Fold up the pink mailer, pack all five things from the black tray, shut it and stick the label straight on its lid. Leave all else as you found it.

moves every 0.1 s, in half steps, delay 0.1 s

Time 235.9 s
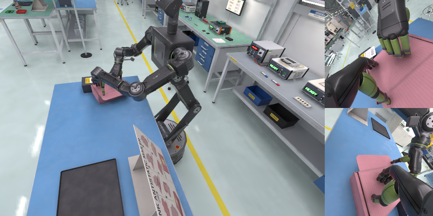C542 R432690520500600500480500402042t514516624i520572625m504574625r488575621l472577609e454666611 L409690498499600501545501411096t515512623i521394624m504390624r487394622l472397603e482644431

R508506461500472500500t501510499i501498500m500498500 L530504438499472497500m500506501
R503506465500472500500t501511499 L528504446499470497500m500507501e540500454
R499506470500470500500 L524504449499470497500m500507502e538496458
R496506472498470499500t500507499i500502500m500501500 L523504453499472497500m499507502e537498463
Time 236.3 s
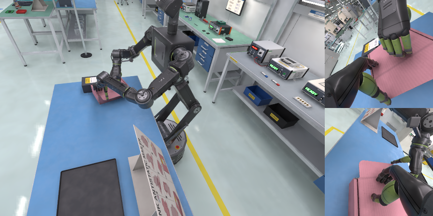C542 R433690513500600500501500400035t516520624i521568624m504571625r488575621l472577609e448666604 L415690486499600501563501422096t516512623i521394624m505391624r487394622l472397603e491645421

R493506470498472499500t500504500i500504501 L523504455499472497500m499508502
R491506470498472499500t499502500m500502501 L523504455499470497500
R490506472500472500500t498501500i500503501 L520504456499470497500
R488506473500472500500i500503501 L516504461499470497500m499503501
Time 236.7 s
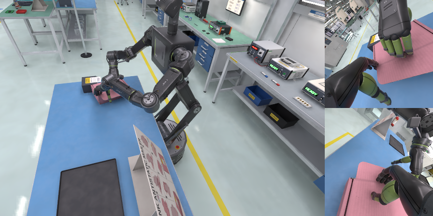C542 R431689507500600500522500403035t518520625i521570625m504572625r488575621l472577609e443665596 L419691476499600501578501437096t516512623i521393624m504397626r487394622l472397603e499645414

R483506474498470499500t497501500 L515500465498472499500m500496499
R481506475497470501500 L515500467498472499500i500501501
R481506473499472502500t497500500i500503500m500502500 L514498469500472500500m500496499
R479506474500472500500 L512496470500472500500
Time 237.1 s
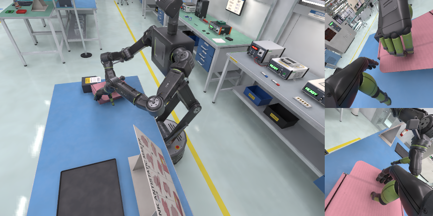C542 R427689501500600500543500410036t519520624i521571625m504572625r488575621l472577609e438663587 L422691469500600500589501455096t516513623i521394624m504395625r487394622l472397603e505646411

R475506473500472500500 L509498471500472500500m500499500
R473506473499470502500 L508498475500472500500
R473506473497470501500 L508500475498472499500
R473506473498472499500 L505500477498472499500
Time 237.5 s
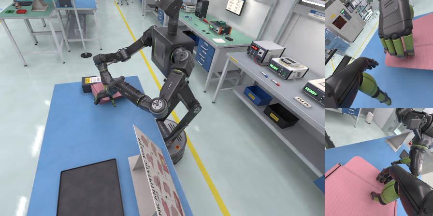C542 R422689496500600500561500421038t519520624i521573625m504574625r488575621l472577609e433660577 L424691463499600500597501476096t516513623i521394624m504394625r487394622l472397603e509647410

R469506471500472500500 L503498478500472500500
R469506471499470502500 L503498478500472500500
R469506471497470501500 L504500480500472500500
R469506471498472499500 L503498482500474500500e500500500
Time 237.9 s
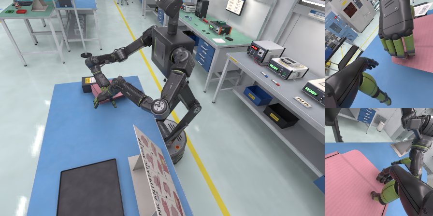C542 R416690490500600500577500436037t519522624i521573625m504574625r488575621l472577609e430654564 L424691457500600500600500497096t516513623i521394624m504394625r487394622l472397603e510649410

R473506473500474500500 L501498484500474500500
R477506474499476502500 L500498485500478500500
R483506480499480502500 L501500490500484500500
R490506491 L501498496500490500500
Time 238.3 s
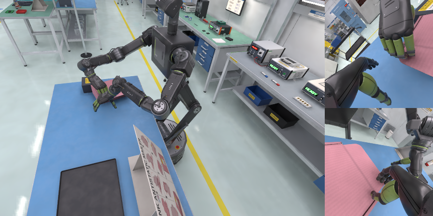C542 R410690484500600500587500451036t519523624i521574625m504574625r488575621l472577609e428648552 L425691454500600501599500515096t516513623i521394624m504394625r487394622l472397603e510649410

R497506497
hold
hold
L500498500
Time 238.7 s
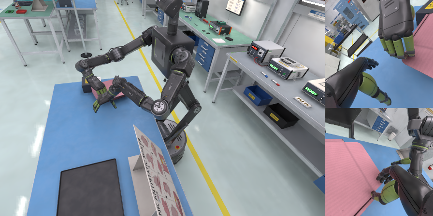C542 R410690483500600500588500453036t519523624i521574625m504574625r488575621l472577609e428647551 L425691454500600501598500518096t516513623i521394624m504394625r487394622l472397603e510650410

hold
R500492500 L500492500498506499500
R499468502e485474508 L499480502498514499500
R503438505498502499500t498498500i500501500m500501500e474458521 L499468502500520500500
R511420512497506497500e476466528 L497462501502526501500
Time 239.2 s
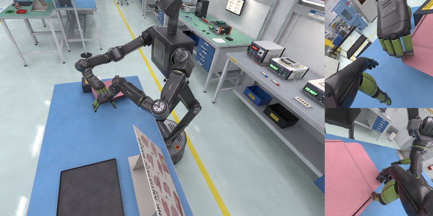C542 R409685483499600500588501453038t515521624i521574625m504574625r488575621l472577609e425642554 L424688453500600500599500511096t516513623i521394624m504394625r487394622l472397603e510647409

R522432524495514494500e486492544 L491464501500530500500
R529460534492524493500t500499500 L481472500500532500500
R535482542490532491500 L465480499500532500500
R538496546490534491500 L450488499500530500500
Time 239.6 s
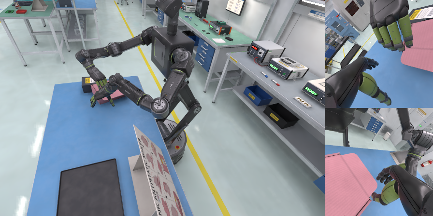C542 R413674486502600496583496444040t515520624i521574625m504575625r488575621l472577609e424643563 L422683453500600500600500491096t516513623i521394624m504394625r487394622l472397603e509643407

R538502546490532491500 L444496499500530500500
R538502546490532491500e533544582 L440500498499530502500
R539500544490534491500 L440500496499530502500
R539502544490534491500 L439500495500532500500
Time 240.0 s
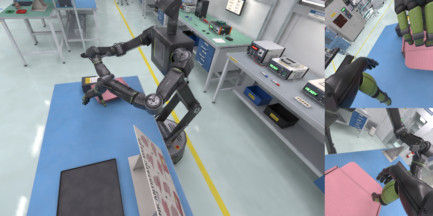C542 R422674497507599487563485424040t515519624i521575625m504575625r488575621l472577609e431654587 L408682452500600500594500466096t516513623i521394624m504394625r487394622l472397603e498640413

R539502544490532491500 L439500495499532502500
R537502543490532491500 L440502496499530502500
R534502538490528491500 L449500496499526502500
R528500530494522494500 L463500497499520502500
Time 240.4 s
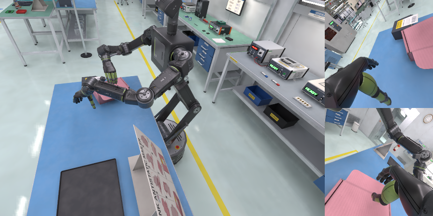C542 R430674506509597477541476412040t515519624i521575625m504575625r488575621l472577609e440657605 L394682451500600500583500445096t516513623i521394624m504394625r487394622l472397603e485637423

R517498518497514497500 L480500498499512502500
R509498505 L492498498
R504500499
R503500499500500500500 L503498497
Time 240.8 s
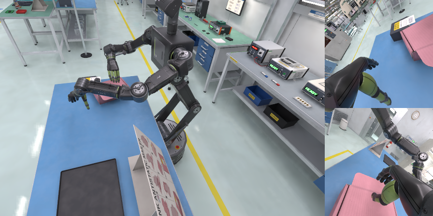C542 R432674509509596474532473409040t515519624i521575625m504575625r488575621l472577609e443657609 L389683451500600500579500438096t516513623i521394624m504394625r487394622l472397603e482636426

hold
hold
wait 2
R503498497 L504498499
hold
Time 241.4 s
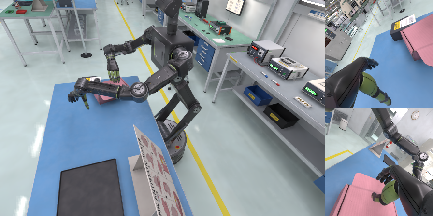C542 R432675509509596474532472409040t515519624i521575625m504575625r488575621l472577609e443657609 L389683451500600500579500439096t516513623i521394624m504394625r487394622l472397603e482636426

hold
hold
B498500495
B494500482
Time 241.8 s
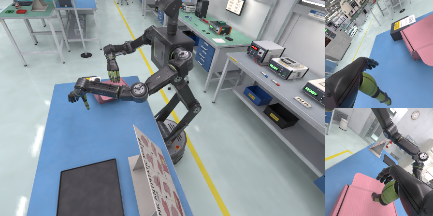C542 R432675509509596474532473409040t515519624i521575625m504575625r488575621l472577609e444657610 L389683451500600500579500439096t516513623i521394624m504394625r487394622l472397603e482636426

L506496502 B488500464
L507494504500500500500 B484500449
B481500441
B481500442
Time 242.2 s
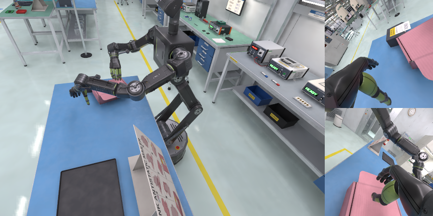C542 R436675523506596473521473406040t515519624i521575625m504575625r488575621l472577609e462657623 L387683470500600500571500430096t516513623i521394624m504394625r487394622l472397603e474636436

B483500449
B488500463
B494500481
hold
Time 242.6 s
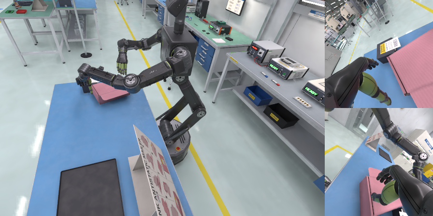C542 R443675538502596472508472404040t515519624i521575625m504575625r488575621l472577609e479657632 L387682493500600500561500421096t516513623i521394624m504394625r487394622l472397603e469636446

hold
hold
hold
hold
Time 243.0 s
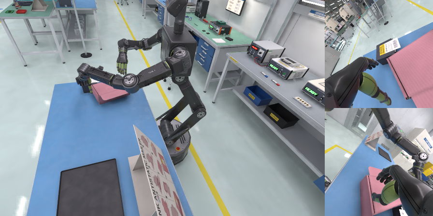C542 R442675538502596473508473404040t515519624i521575625m504575625r488575621l472577609e478657632 L386683493500600500561500421096t516513623i521394624m504394625r487394622l472397603e469636445

hold
hold
hold
hold
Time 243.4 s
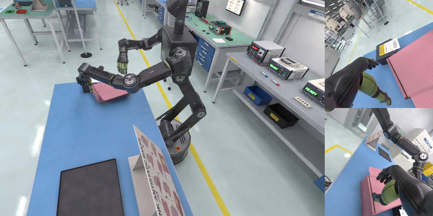C542 R443675538502596473508473404040t515519624i521575625m504575625r488575621l472577609e479657632 L387683493500600500561500421096t516513623i521394624m504394625r487394622l472397603e469636445

R524516501496510500500 L502512500
R546536506490522502500 L504528502
R562548509486530501500 L506538504
R566552509486532501500 L504540504
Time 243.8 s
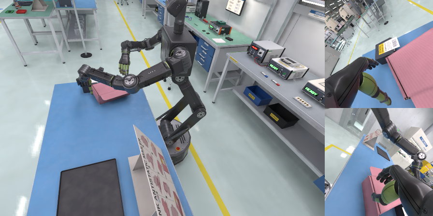C542 R448680539498595468497468405040t515519624i521575625m504575625r488575621l472577609e491658639 L386687493500600500561500421096t516513623i521394624m504394625r487394622l472397603e470638446

R560560507488530501500 L502542504
R546564504490524502500 L502540504
R528566501494512500500 L508530504
R510564498498504500500 L512516507
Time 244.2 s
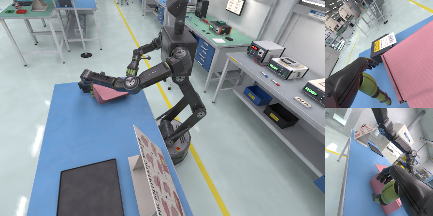C542 R459694540491592461479460411040t515519624i521575625m504575625r488575621l472577609e507659645 L387696495500600500561500421096t516513623i521394624m504394625r487394622l472397603e470642449

R496548494 L514506509
R488532489 L516502509
R485514487 L516498507
R487502487 L514496505
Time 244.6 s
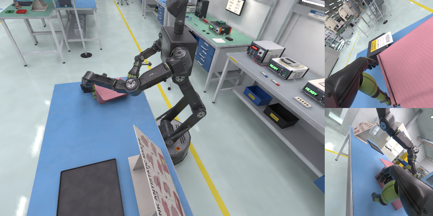C542 R458703539491591461479459411040t515519624i521575625m504575625r488575621l472577609e507663641 L389698497500600500561500421096t516513623i521394624m504394625r487394622l472397603e472644447

R492498492
hold
L504498500t500499500
hold
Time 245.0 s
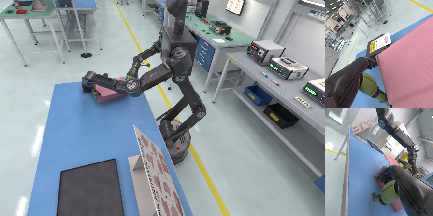C542 R456704538491591461479460411040t515519624i521575625m504575625r488575621l472577609e506664640 L390698497500600500561500421096t515512623i521394624m504394625r487394622l472397603e472644447

R502498498
R500498498 L504498500
R498498496 Lt500501500
R496498496 L506498500t501501500
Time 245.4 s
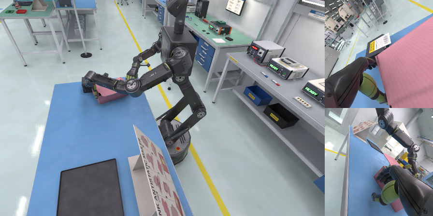C542 R456704537491591461479460411040t515519624i521575625m504575625r488575621l472577609e506664640 L391698498500600500561500421096t514512623i521394624m504394625r487394622l472397603e472644447

R496498496 L506498502
hold
Lt502500500
hold
Rl499501500
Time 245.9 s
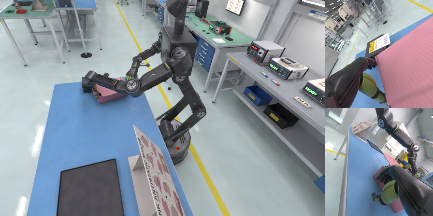C542 R455704537490591461479459411040t515519624i521575625m504575625r488575621l473576609e505665640 L391698498500600500561500420096t515512623i521395624m504394625r487394622l472397603e472644446

Lt503500500i501500500
Rl499502500
R502498498
Rl498502500
Lt503500500
Lt503499500
hold
Lt503499500i500501500
Rl498503500 Lt502498500i500502500
Li500503501
Lt503498500i500503501
Lt503500500i500504501
Li500505501
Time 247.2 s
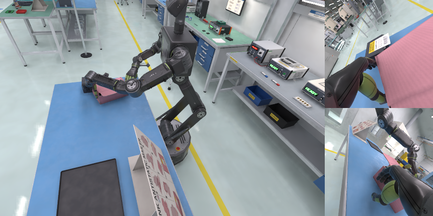C542 R455704537491591461479459411040t515519624i521575625m504575625r488575621l473577609e505665640 L391698498500600500561500420096t516508623i521398625m504394625r487394622l472397603e472645446

Li500506502
Li500506502
hold
Li501501500
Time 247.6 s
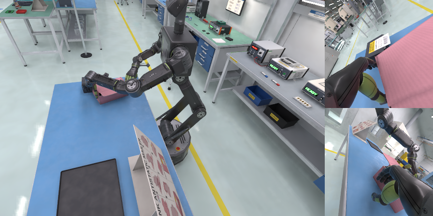C542 R455704537491591461478459411040t515519624i521575625m504575625r488575621l473577609e505665640 L391698498500600500561500420094t516509623i520405627m504394625r487394622l472397603e472645446

hold
Li501498499
Rl499503500 Lt502500500
Li500499500
R500498498 Lt502500500
R498498496l498503500 L506496500
L508496502i501499500
